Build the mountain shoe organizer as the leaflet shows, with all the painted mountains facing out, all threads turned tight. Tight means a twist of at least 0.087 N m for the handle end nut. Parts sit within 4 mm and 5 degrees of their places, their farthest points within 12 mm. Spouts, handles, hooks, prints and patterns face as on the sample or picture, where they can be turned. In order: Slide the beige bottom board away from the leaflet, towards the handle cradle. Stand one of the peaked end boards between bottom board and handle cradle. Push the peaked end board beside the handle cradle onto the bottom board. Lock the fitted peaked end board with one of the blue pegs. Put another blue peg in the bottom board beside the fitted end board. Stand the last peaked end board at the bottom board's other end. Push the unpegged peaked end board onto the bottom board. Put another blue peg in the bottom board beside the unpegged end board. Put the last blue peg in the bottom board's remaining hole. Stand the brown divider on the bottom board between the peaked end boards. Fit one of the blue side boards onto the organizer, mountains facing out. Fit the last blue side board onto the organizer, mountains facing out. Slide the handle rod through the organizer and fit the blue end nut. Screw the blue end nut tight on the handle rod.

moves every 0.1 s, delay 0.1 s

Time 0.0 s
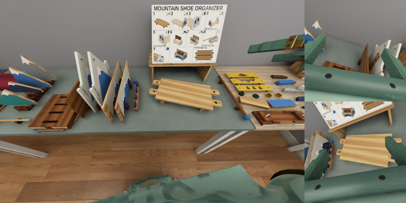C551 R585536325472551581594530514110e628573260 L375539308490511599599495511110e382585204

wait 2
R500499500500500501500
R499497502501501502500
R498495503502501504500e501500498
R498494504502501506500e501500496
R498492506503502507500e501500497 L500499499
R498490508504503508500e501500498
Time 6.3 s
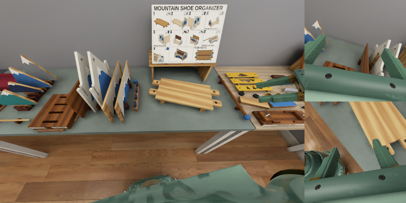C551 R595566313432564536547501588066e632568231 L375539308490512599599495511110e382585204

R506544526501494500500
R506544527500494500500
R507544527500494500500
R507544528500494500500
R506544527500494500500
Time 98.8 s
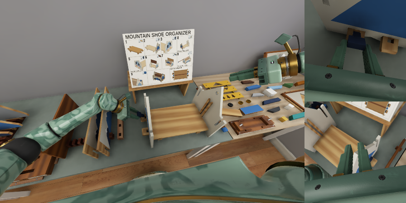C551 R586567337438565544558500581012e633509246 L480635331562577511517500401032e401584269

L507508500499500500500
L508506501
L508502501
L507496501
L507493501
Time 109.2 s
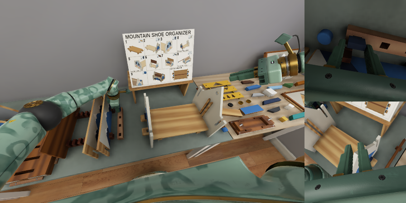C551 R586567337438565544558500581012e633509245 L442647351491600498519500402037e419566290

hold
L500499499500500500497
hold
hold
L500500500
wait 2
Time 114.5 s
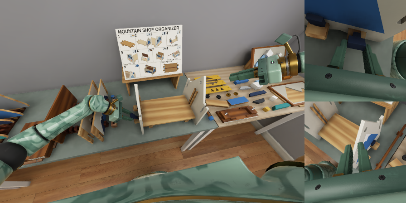C551 R586567337438565544558500581012e633509246 L471636328563577510517499401032e394582265

L508507500500501501500
L506502500
L506496500
L506493500
L507493501
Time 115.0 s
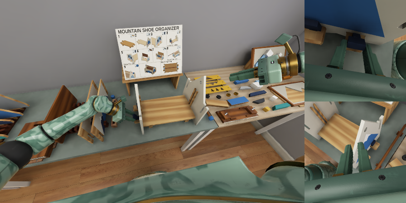C551 R586567337438565544558500581012e633509245 L474638328562578509516499401032e397583266

L507494501
L507495501
L507495501
L508496501
L508497501
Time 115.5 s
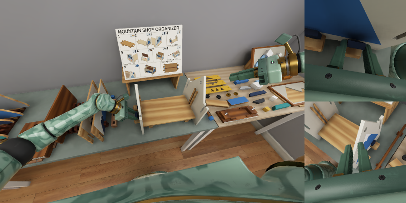C551 R586567337438565544558500581012e633509246 L478635329562578509516499401032e398582269

L506497500
L503498500
hold
hold
hold
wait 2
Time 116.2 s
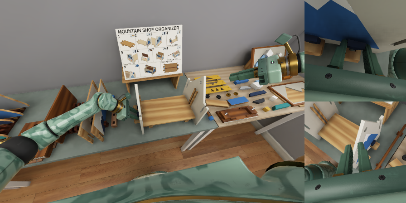C551 R586567337438565544558500581012e633509246 L480634329562578509516499401032e399582270

L501500500
hold
hold
hold
L500504499500499499490
L500508499499499499490
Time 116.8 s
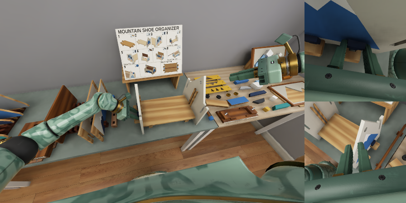C551 R586567337438565544558500581012e633509246 L480634329562578509516499401032e400582270

L500509499500500500490
L500508500
L500508499
hold
hold
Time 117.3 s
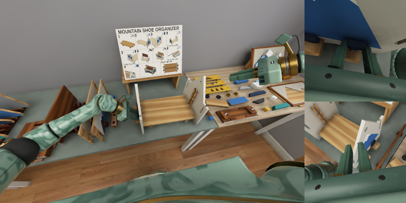C551 R586567337438564545558500581012e633509246 L480636330564577510516500401031e400584269

hold
L500507499499500501513
hold
hold
hold
hold
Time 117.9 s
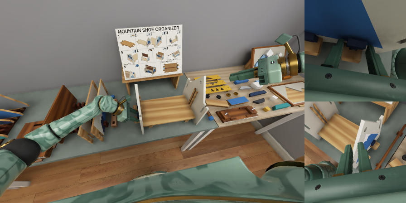C551 R586567337438565544558500581012e633509245 L480638329563577509516499401044e400584269

hold
hold
L500497500500500498500
L500493500501499494500
L500489500502499489500
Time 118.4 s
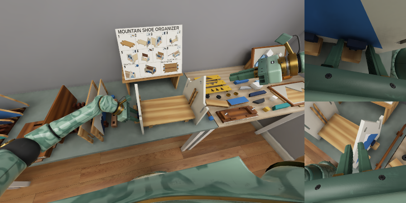C551 R586567337438565544558500581012e633509245 L480638329564576509516499401044e400584269

L500485500503500485500
L500484500503500484500
L500484501503500484500
L499487501503500488500
L499491500502499492500
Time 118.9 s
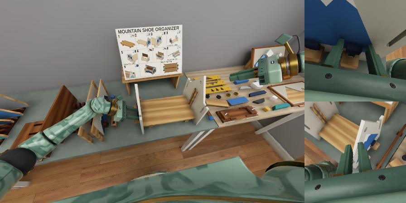C551 R586567337438564544558500581012e633509246 L481630329581557513516499401044e398588262

hold
L500499500500500498500
hold
hold
L500500499500500500465
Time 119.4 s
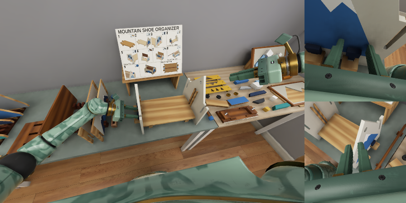C551 R586567337438564544558500581012e633509246 L480628330586550514517499401044e398590260

hold
hold
hold
hold
L502502500500501500500
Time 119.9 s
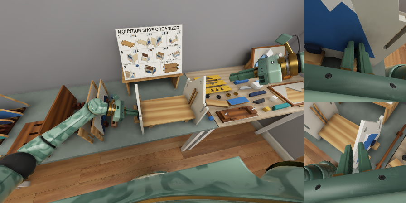C551 R586567337438565544558500581012e633509246 L480628329586550514517499401007e398590260

L505506499
L504507499
L501508500
L500508500
L500511499
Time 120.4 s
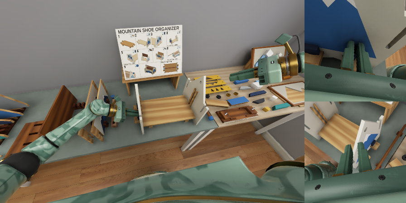C551 R586567337438564545558500581012e633509246 L482630330586549514516499401007e400591260

L500514499
L500516499
L500517499
L500517499
L500516499
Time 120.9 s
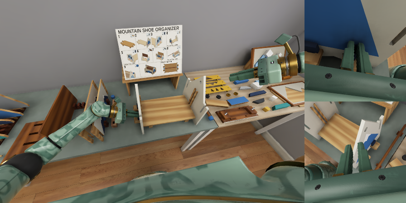C551 R586567337438564545558500581012e633509246 L482634330587548514516499401007e401592260

L500514499
L500510499
L500511498
L500510499
hold
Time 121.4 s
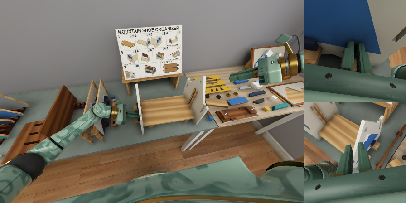C551 R586567337438564545558500581012e633509246 L482636330587548514516499401007e402593260

hold
hold
L498500498499500502533
L496490498
L489478499499499502500
L478471498499496502500
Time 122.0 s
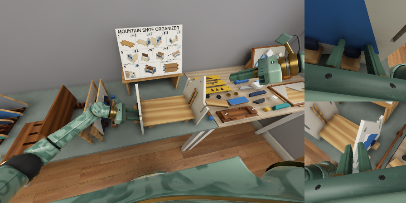C551 R586567337438565544558500581012e633509245 L480633329586549514516499401040e401592259

L469473500498491502500
L463478503497487502500
L461481504497484502500e477489479
L461481504496483502500
L460481504496483502500
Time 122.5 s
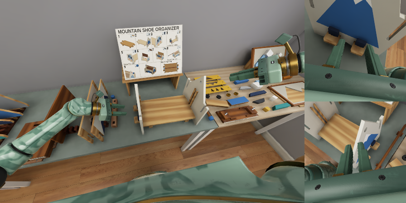C551 R586567337438564544558500581012e633509245 L462620331579554530539495408040e387585251

L460482505497483503500
L460481505497483503500
L459481504496483502500
L459483504496483502500
L459484504497483503500
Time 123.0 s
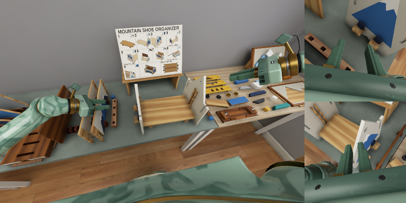C551 R586567337438564544558500581012e633509246 L439610334562560550567492426040e376575241

L457488504497483503500
L457492504496483503500
L456497504496483503500
L455499504497483503500
L454502503497483502500
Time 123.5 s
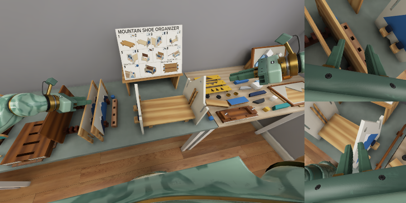C551 R586567337438564544558500581012e633509246 L415605337540567563588493452040e370566234

L454503502496483502500
L454504502496483503500
L454504502496482504500
L454504502496482503500
L455503502497483503500
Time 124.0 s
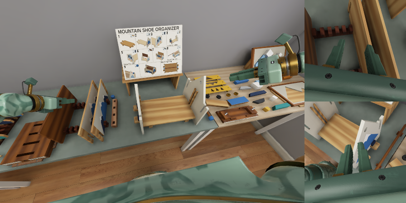C551 R586567337438564544558500581012e633509246 L389607338514573567599496484040e368562231

L454505502497483503500
L454506501497483503500
L459507500497485503500
L467507500497488502500
L482504500498493501500
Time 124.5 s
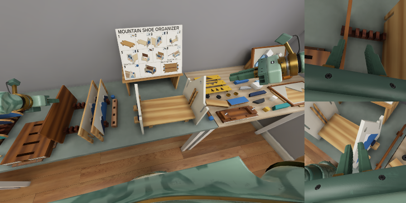C551 R586567337438565545558500581012e633509246 L365610339490577563599501514040e368561232

L495501500
hold
hold
L500503501
L499508502
L499514504
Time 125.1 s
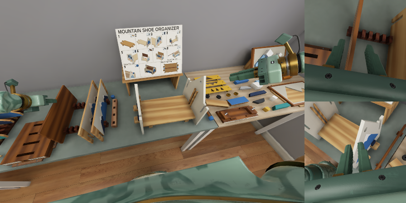C551 R586567337438565545558500581012e633509246 L362611339487578562598501518040e368562233

L499519505501500500500
L498521505
L498520505
L498515504500499500500
L499509503
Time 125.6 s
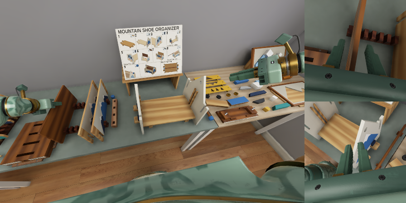C551 R586567337438565544558500581012e633509246 L361621342488577562598501518040e371568236

L500504501
hold
hold
hold
L500500500500500500460
hold
